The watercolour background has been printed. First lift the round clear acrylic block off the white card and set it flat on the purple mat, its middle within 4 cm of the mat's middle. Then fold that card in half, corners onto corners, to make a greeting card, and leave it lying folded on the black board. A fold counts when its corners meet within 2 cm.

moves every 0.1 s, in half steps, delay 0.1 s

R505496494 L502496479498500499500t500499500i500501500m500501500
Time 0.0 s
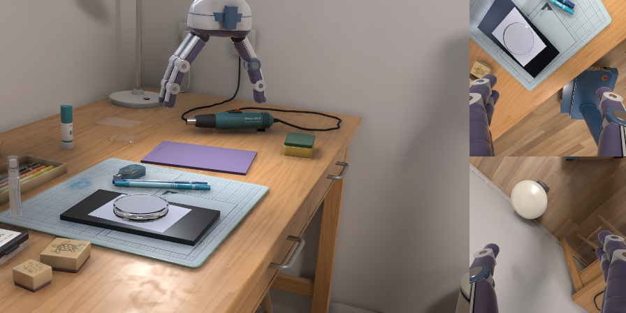C518 R668555596498600500410498455126t500425646i512574647m488574647e686453525 L497548464497600502591502542126t500575645i512426647m488426647e508460382

L492498477500492500500t500495500i500505500m500505500
R509498496501502498500 L474500489507480508500
L465506493510474515500t500495500i500505500m500505500
R505496494 L461512493511472517500t500496500i500504500m500504500
L462518496513470518500t500496500i500505500m500505500
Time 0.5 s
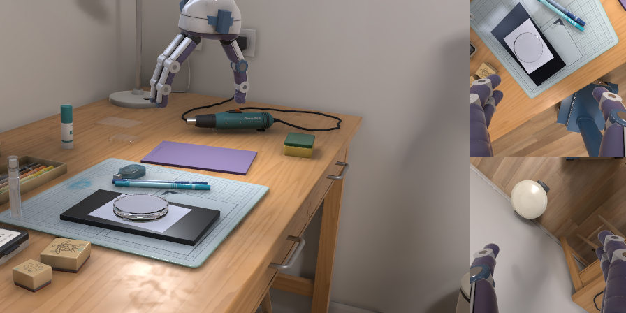C518 R669555597499600500410499456126t500425646i512574647m488574647e686453525 L490550466487599507582507557119t500569646i512433647m488433647e508460384

L465522497513470518500
L468526497513470518500t500501500i500501500m500501500
L471528496511472517500t500494502i500505501m500505501
L471530496514472516500t500499500i500499500m500499500
L472534497513470518500t500493501i500505501m500505501
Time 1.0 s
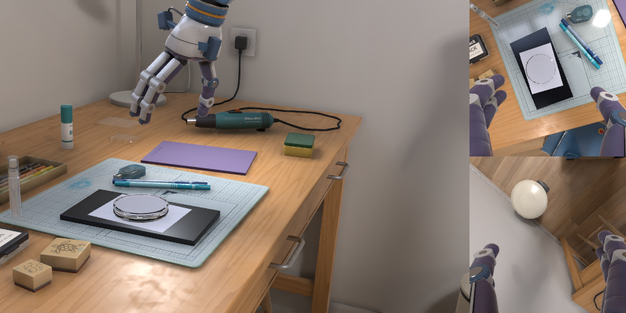C518 R669555597499600500410499456126t500425646i512574647m488574647e686453525 L481557470470595512564510576111t500565647i512437647m488437647e507457390

L477536497513472518500t500502499i500499499m500499499
L480540499513472518500t500502499i500499499m500499499
L482542500514472516500t500503499
L487544500514472516500
L490532497510478512500i500499500m500499500
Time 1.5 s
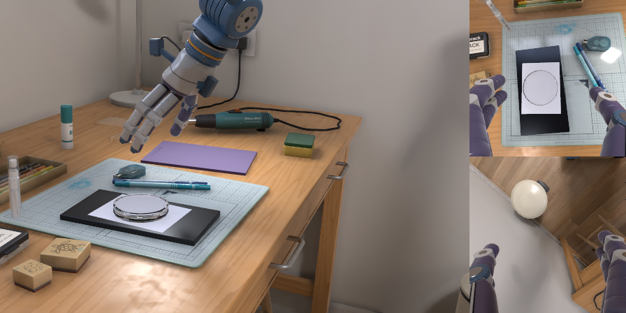C518 R669555597499600500410499456126t500425646i512574647m488574647e686453525 L474570473451586513538508592111t500565646i512437646m488437646e509453413

L497512494503490506500
hold
hold
hold
hold
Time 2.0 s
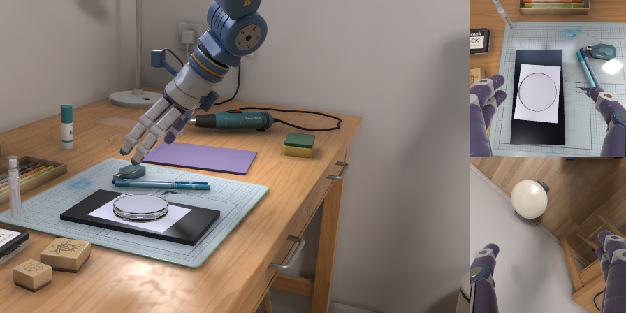C518 R669555597499600500410499456126t500425646i512574647m488574647e686453525 L474572474448584513534507594112t500565646i512436647m488436647e510453418

L498496490
L499494486
hold
hold
hold
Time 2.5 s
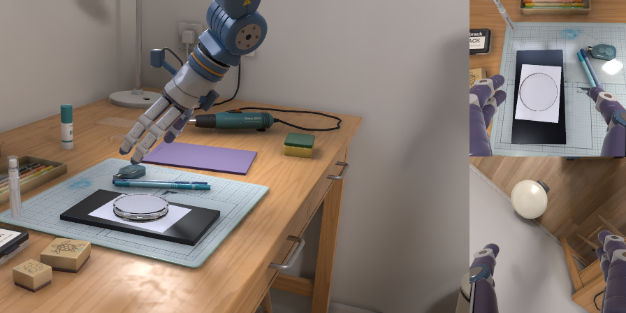C518 R669555597499600500410499456126t500425646i512574647m488574647e686453525 L473571473448584513534507594112t500565646i512436647m488436647e509454417

hold
L491532479t500495500i500505500m500505500
L483566468
L483580464t500495500i500505500m500505500
L485574469i500505500m500505500
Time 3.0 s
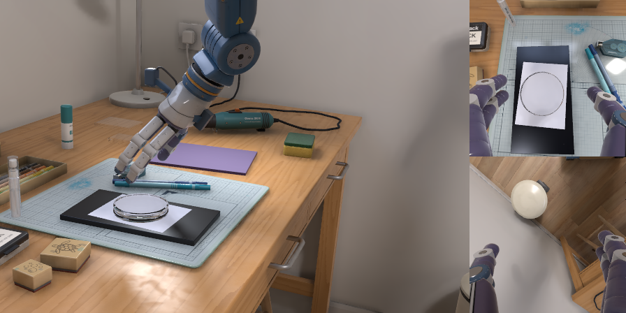C518 R669555597499600500410499456126t500425646i512574647m488574647e686453525 L471583470448584513534507594103t500561646i512440646m488440646e508460421

L492560477i500505500m500505500
L498542487t500498500i500505500m500505500
L500526491t500497500i500505500m500505500
L500516491t500497500i500505500m500505500
Lt500497500i500505500m500505500
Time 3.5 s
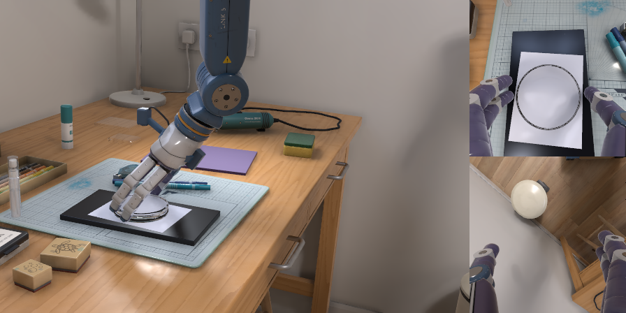C518 R669555597499600500410499456126t500425646i512574647m488574647e686453525 L469594468448584513534507594094t500558646i512447646m488447646e508467429

L500500491t500496500i500506500m500506500
Lt500496500i500506500m500506500
Lt500495500i500505500
Lt500498500i500505500m500501500
Lt500501500i500505500
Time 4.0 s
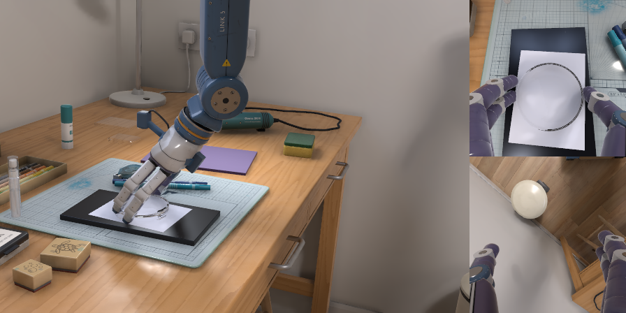C518 R669555597499600500410499456126t500425646i512574647m488574647e686453525 L469594468448584513534507594084t500554645i512455646m488452646e508468430

Lt500501500i500505500
Li500505500
Li500505500
Lt500493500i500501500m500502500
L499494493t500488500i500504500m500506500
L500480496t500484500i500507500m500509500
L503462504500502500500i500509499m500511500
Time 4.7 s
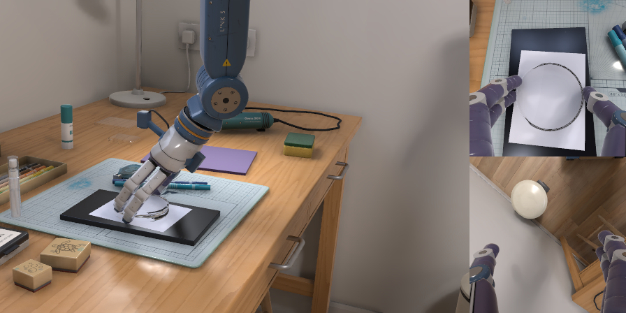C518 R669555597499600500410499456126t500425646i512574647m488574647e686453525 L469594468448584513534507594080t500552645i512459646m488451646e508467429

L508448527500510500500t500486500i500509499m500514500
L516442551500520500500
L522448575499530502500
L522462586499536502500
L524478592500536500500
